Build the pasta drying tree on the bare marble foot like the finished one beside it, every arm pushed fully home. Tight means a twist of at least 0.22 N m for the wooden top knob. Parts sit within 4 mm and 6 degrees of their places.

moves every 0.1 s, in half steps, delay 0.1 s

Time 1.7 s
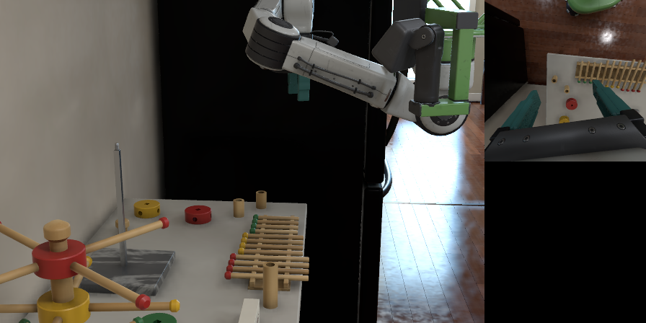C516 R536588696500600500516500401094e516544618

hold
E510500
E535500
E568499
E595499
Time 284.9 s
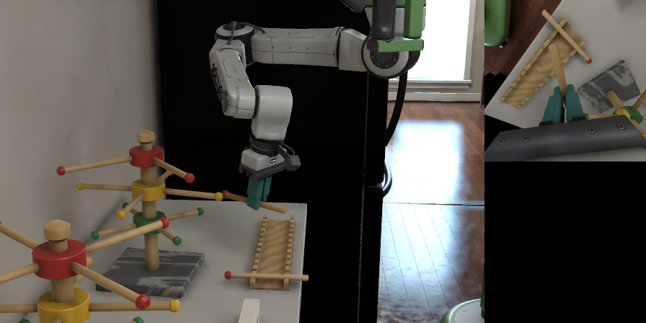C516 R504627605488598516422500438011e497550674

R460444525500588500500
R458448525500588502500
R458450525500590502500
R456454523500590502500
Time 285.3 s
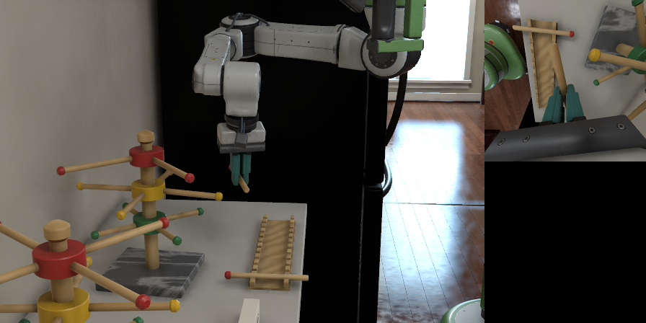C516 R496615610500598520400500499011e500545680

R454458523500588500500
R454460521500586500500
R454460523502582500500e510492518
R454462521502572500500
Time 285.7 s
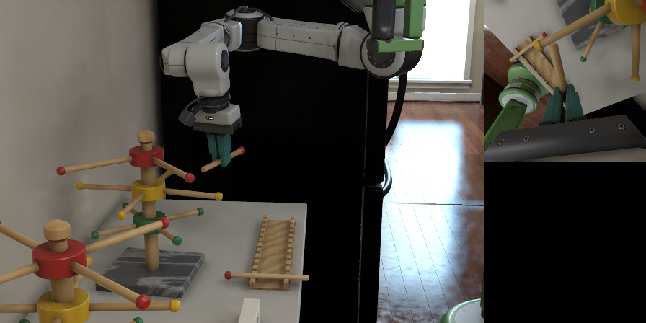C516 R486606615512598517419500559011e502543684

R454466519500558500500
R458478519500542500500
R464492515500528500500
R476502508500516502500
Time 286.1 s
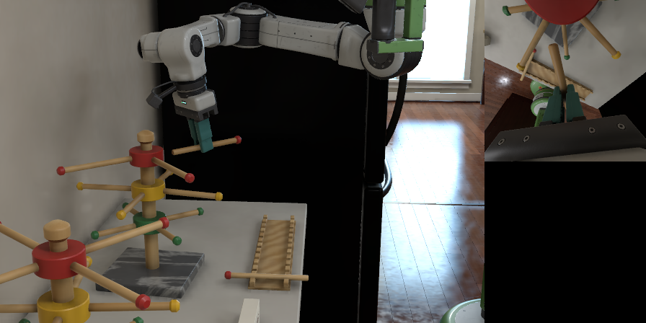C516 R477602619518598512443500582011e503541686

R486506504
hold
hold
hold
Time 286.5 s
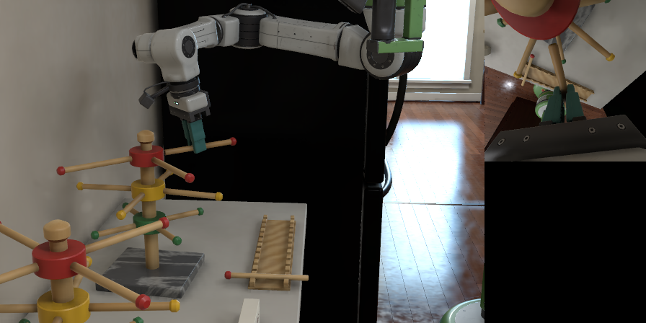C516 R475602619517598511446500584011e503542686

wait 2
R498500498500500498500
R496500496
R494502494
R490500494
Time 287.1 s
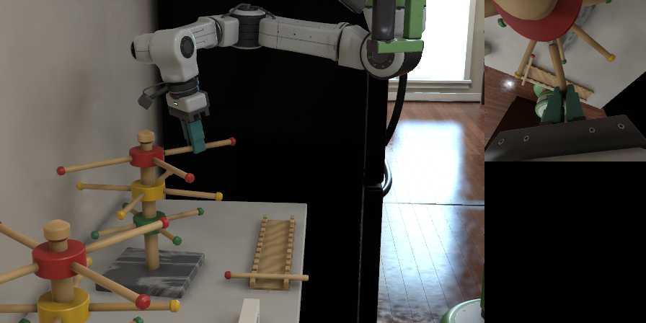C516 R475603619518598511446500584011e502542685

R490500494
R494500496502500504500
R494500498518500516500
R494500498538500525500
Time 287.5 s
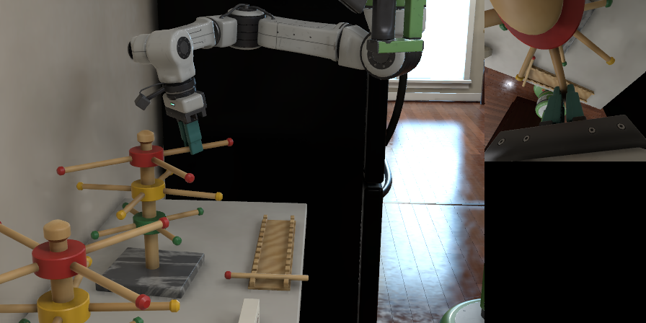C516 R473603618517598512446499584011e502542684

R492500498548500531500
R492500498542498529500
R492500496508498508500
R494500494472498484500
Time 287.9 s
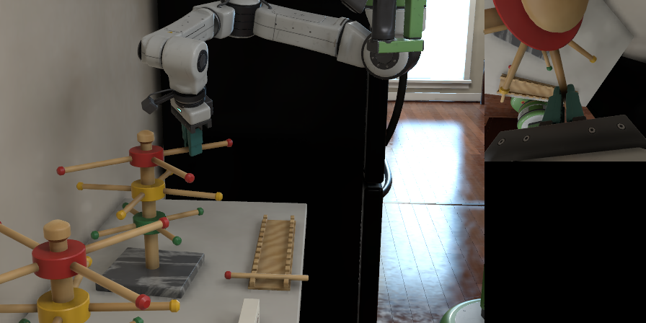C516 R472603618498591542450463578011e498532672

R494502494452500471500
R496502492449502469500
R496500492449502469500
R496500492456500475500
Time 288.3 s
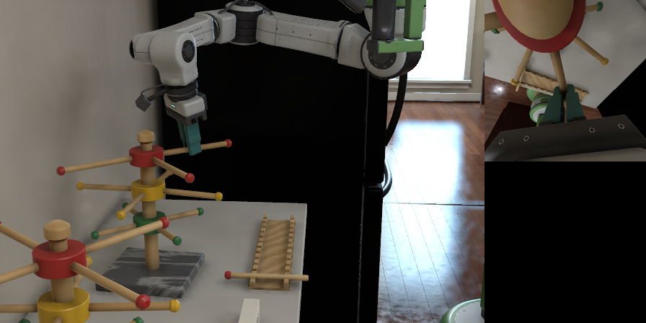C516 R472603617518598511446500584011e502543684

R494500494488500496500
R492500496522500518500
R492498496524500518500
hold
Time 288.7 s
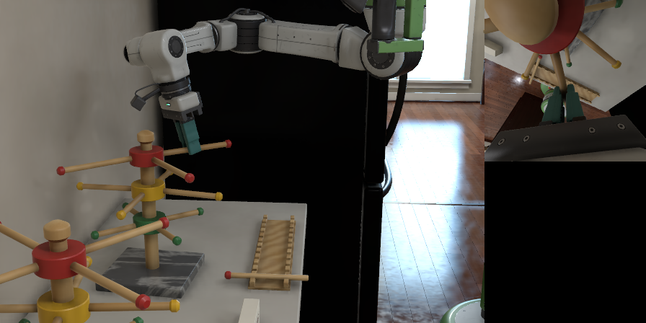C516 R472603617521598507446506584011e502543684

R494500496500500504500
hold
hold
R494498498520500516500
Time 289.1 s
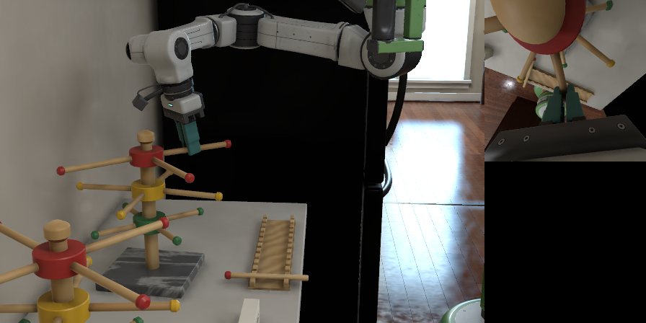C516 R472603617518598511446500584011e502541683

R494498498540500527500
R494498498549500533500e477452426
R492498498540498529500
R494498496508498508500
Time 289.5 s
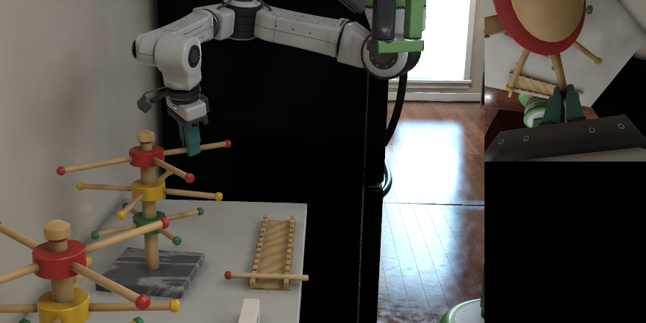C516 R472603618501593538449468580011e498532671

R496500494472498484500
R496500492452500473500
R496500492449500469500
R496498492449500469500
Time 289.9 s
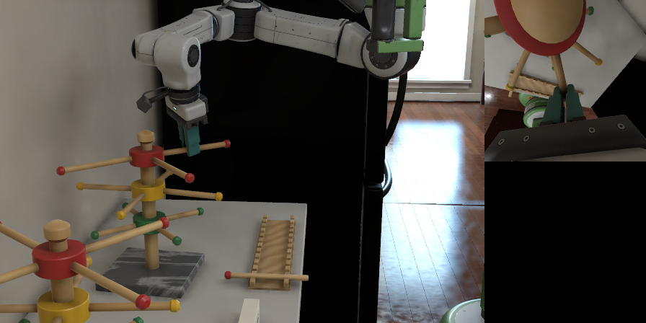C516 R472603617512597520446489584011e501540681

R496498492454500475500
R494500494488502496500
R492500496524502520500
R492498496544500531500
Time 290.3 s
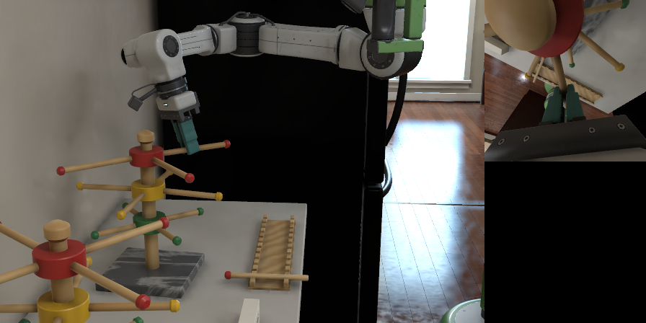C516 R472603617525597500446514583011e502546685

R492498498548498533500
R492498498549498535500
R492498498542498531500
R494498496508498508500
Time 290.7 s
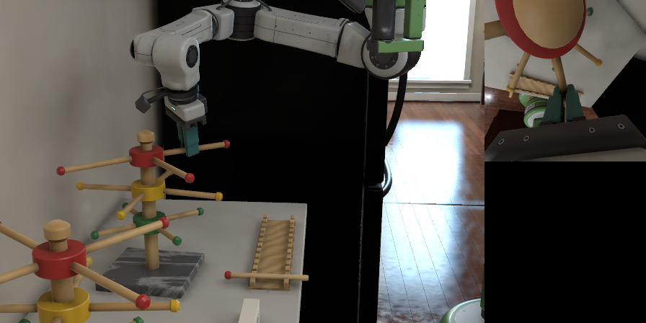C516 R471603617503594534448473581011e498534673

R494498492472498484500
R496500492452500473500
R496500492449502469500e517566564
R496498492447500469500e517574556
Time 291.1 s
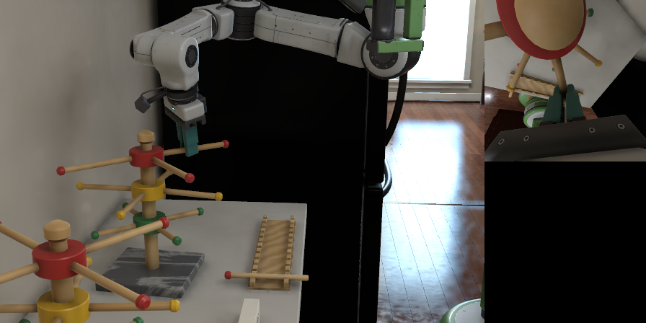C516 R471603617512597520446489584011e500540680

R494498492454500475500e517562544
R494498494488500496500
R492498496522500518500
R492498496524500520500
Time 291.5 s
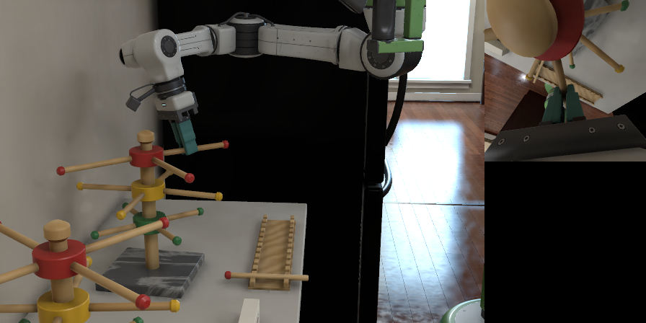C516 R471603616525597500446514583011e502546684

hold
R494498496500500504500
hold
hold
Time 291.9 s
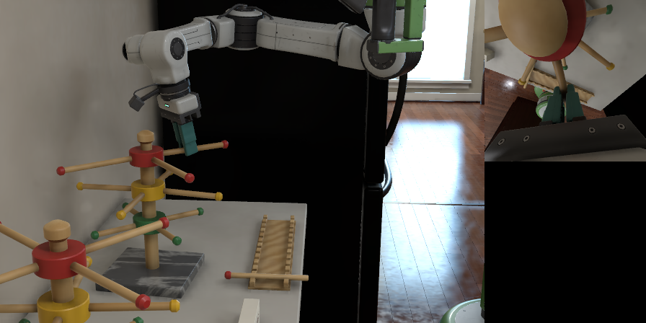C516 R470603616518598511446500584011e501542681

R494498498520500516500
R494498498540500529500
R494498498549500535500
R494498498540498529500
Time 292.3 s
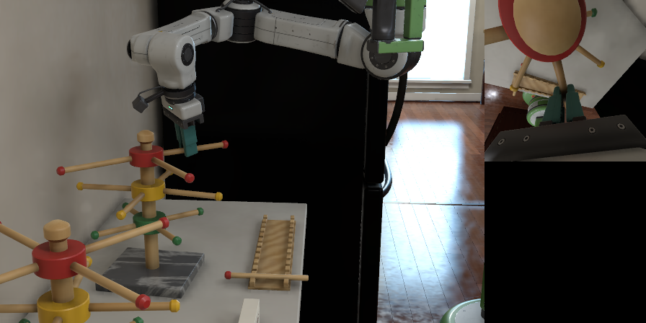C516 R470603616506595530448478582011e499537676

R494498496508498508500
R496500494472498484500
R496500494452498471500
R498500492449500469500
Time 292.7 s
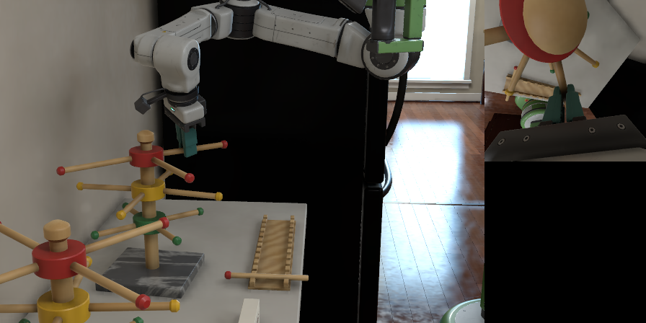C516 R470603616509597525446484583011e499537676

R498500492447502469500
R496498492454502473500
R494498494488500496500
R492500496526500520500
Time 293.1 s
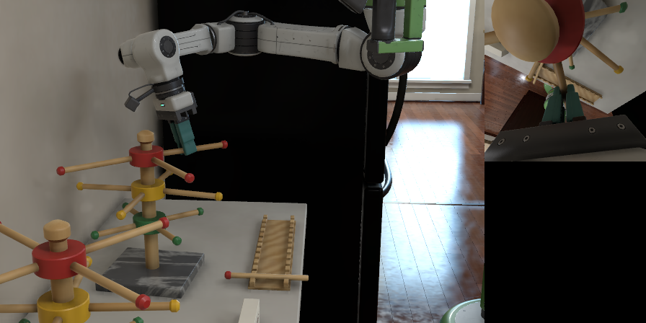C516 R470603616525597500446514583011e502546684

R492500496545500533500
R492498498549500535500
R492498498549498533500
R492498498542498529500
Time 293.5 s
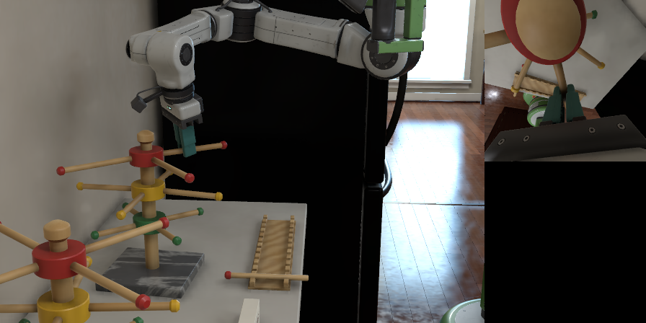C516 R469603616506595529447478582011e499536675

R494498496508498508500
R496500494472498484500
R496500492452500473500
R496500492449502469500
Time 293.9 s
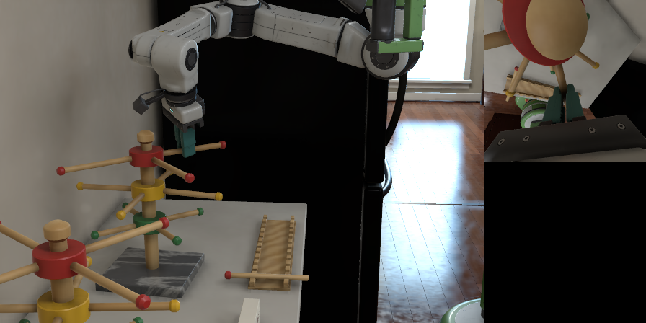C516 R469603616506596529446479582011e498533672

R496500492447500469500
R496500492454500475500
R494500494488500496500e502518508
R492498496526502520500
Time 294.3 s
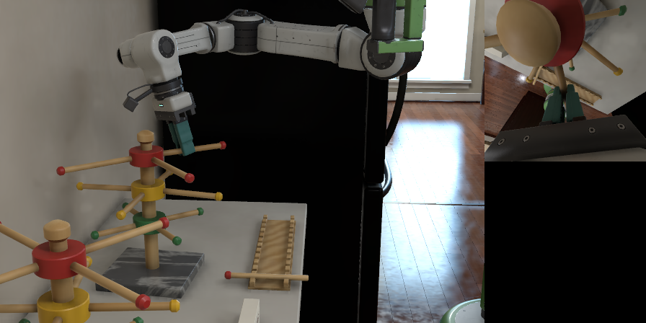C516 R469603615525597500446514583011e501545683

R492498496546500531500
R492498498549500535500
R492498498549498535500
R492498498542498529500
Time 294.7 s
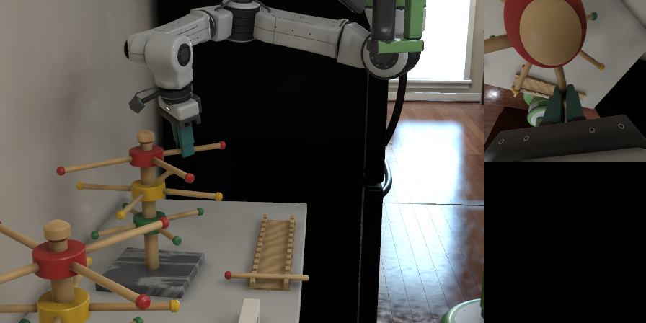C516 R468603616503594534448473581011e498533671

R494498494508498508500
R494500492472498484500
R496500492452498473500
R496500492447500469500
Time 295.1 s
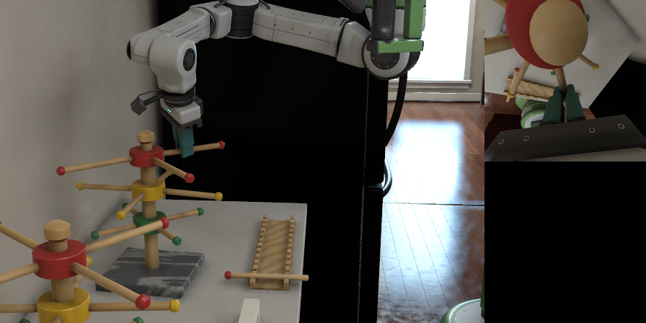C516 R468603615509596525446484583011e498536674

R496500492447502469500
R496500492454502475500
R494500494488500496500
R494498496522500518500e492476478
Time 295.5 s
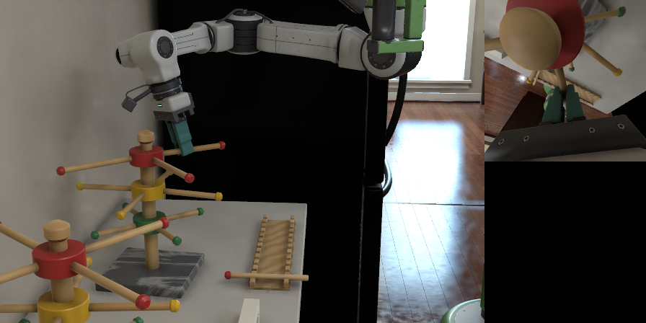C516 R469603615525597500446514583011e501545682

R498498498526500518500
R504498502
R504498504502498500500
hold
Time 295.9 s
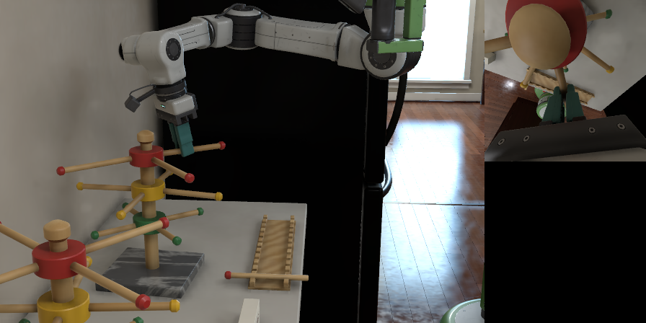C516 R469603615518598511446500584011e500541679

hold
R504498502
hold
hold
R504498502500500500511
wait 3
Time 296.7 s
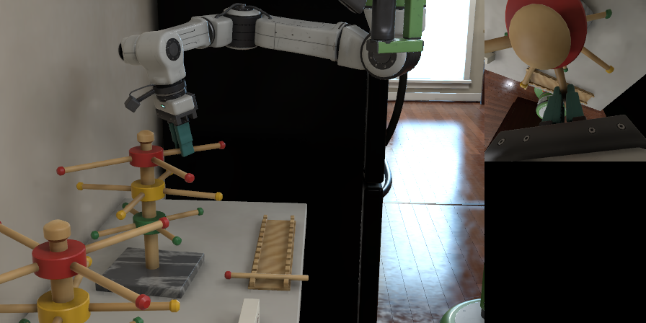C516 R469603615518598512446500584011e500541679

hold
hold
R500494500
R500488498
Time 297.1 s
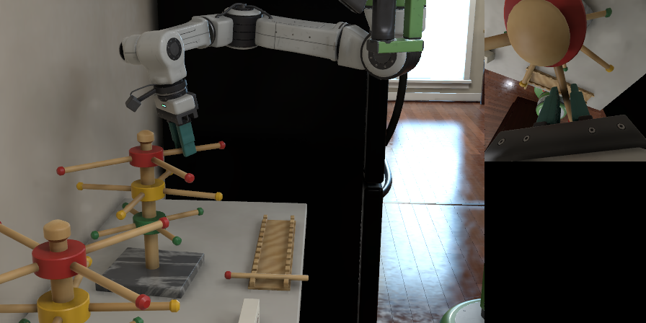C516 R469603615518598512446500584022e500541679

R498476496
R494462494500498500500
R500460492500492498500
R512468490502482496500
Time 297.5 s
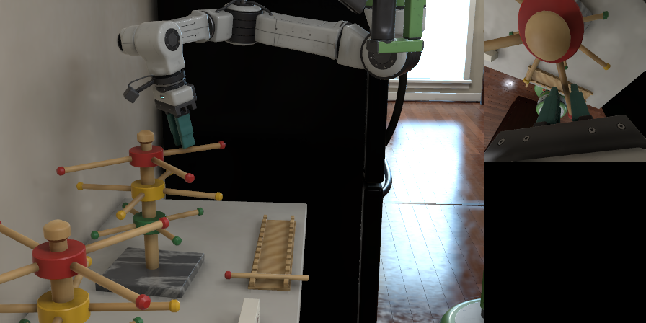C516 R468596614518598512444500583022e500537678

R528486486504470492500e494478476
R542504479506456490500e494472472
R554524479506442490500e492486472
R562536475502430492500
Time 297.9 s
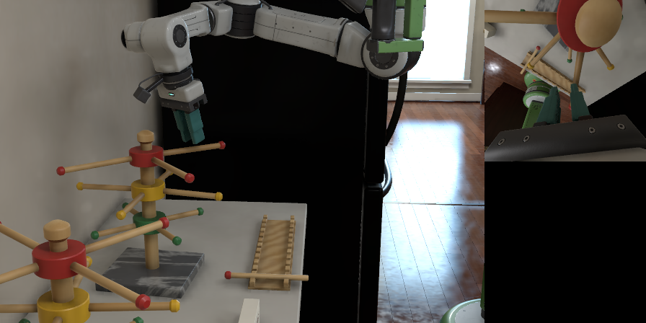C516 R477596610519596522421502561022e498533673

R566546473500420492500
R566550471500414494500
R562554473502412496500
R560558473506412498500
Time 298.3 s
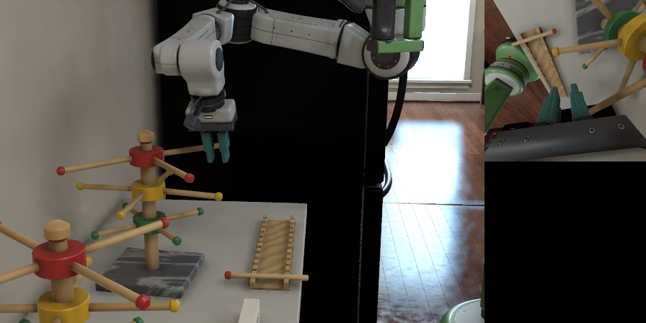C516 R489605605509595530401506512022e496536669

R556560473508410502500
R554564475508410506500
R552566475506412508500
R550570471502412508500
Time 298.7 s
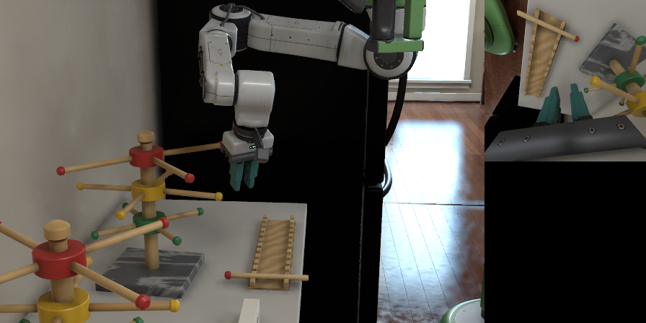C516 R500619600485593534414505449022e493539658

R552574469500414506500
R554578469500416504500
R554584469498424504500e493562456
R550588471496438502500
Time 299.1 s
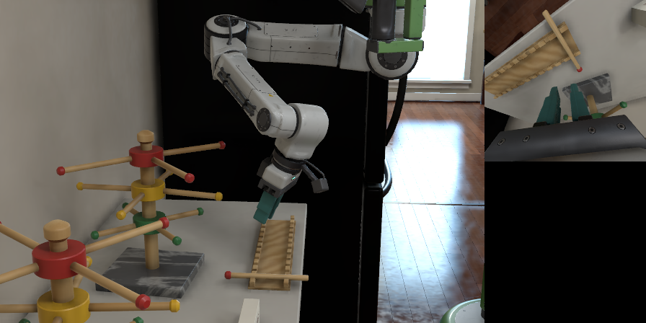C516 R513638593462591515467502406022e491549644

R538586477496458502500
R522576484498476502500e502558474
R508558492500488500500e502544490
R500536496
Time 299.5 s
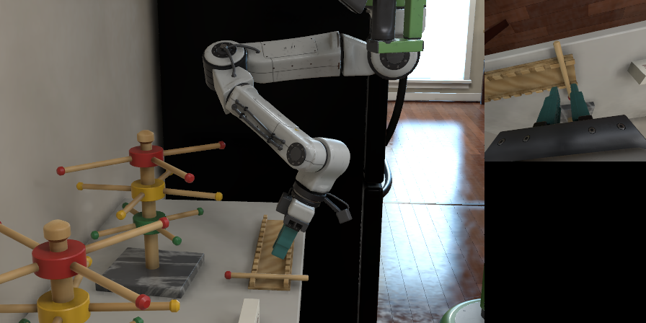C516 R518653589459591505488500401022e491559639

R498516498
R500506500
hold
hold
hold
